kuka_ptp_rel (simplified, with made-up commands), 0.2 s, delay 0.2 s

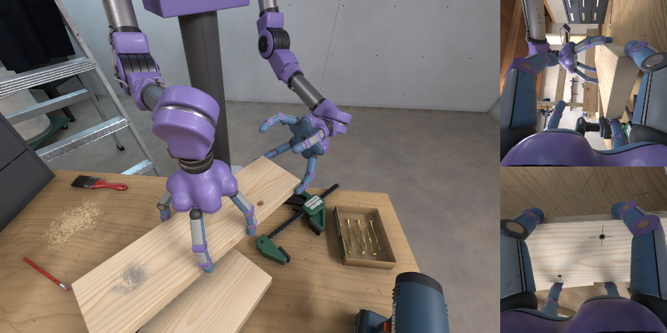R joints 32 10 72 54 -128 -7, 664 -358 823, 4 -2 -100, 66 76 1, 175, tips 0 -103 180, 93 -19 180, -12 92 182, -99 16 180. L joints 26 -10 48 116 -94 -33, 631 -125 884, 10 -99 6, -70 -12 -71, 159, tips 0 104 178, 75 0 183, 0 -75 183, -106 -9 177. Camera 949 -453 1281, -58 42 -70, 60 80 -1

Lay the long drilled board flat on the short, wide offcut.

R: PTP_REL {A1 6.65, A2 0.17, A3 -11.36, A4 -4.59, A5 7.34, A6 -8.11}
R: GRIP(160.8)
R: SET_thumb({thumb_x 1.0, thumb_y 0.5, thumb_z 0.0})
R: SET_index({index_x -1.0, index_y -3.8, index_z 0.1})
R: SET_middle({middle_x -4.1, middle_y 0.5, middle_z 0.0})
R: SET_ring({ring_x -0.7, ring_y 5.9, ring_z 0.0})
L: PTP_REL {A1 3.42, A2 -1.03, A3 -6.00, A4 -0.06, A5 4.69, A6 -4.83}
L: GRIP(157.3)
L: SET_thumb({thumb_x 0.0, thumb_y 7.6, thumb_z -0.5})
L: SET_index({index_x 12.0, index_y 0.0, index_z -0.5})
L: SET_middle({middle_x 0.0, middle_y -11.7, middle_z -0.5})
L: SET_ring({ring_x -11.6, ring_y -0.3, ring_z -0.8})
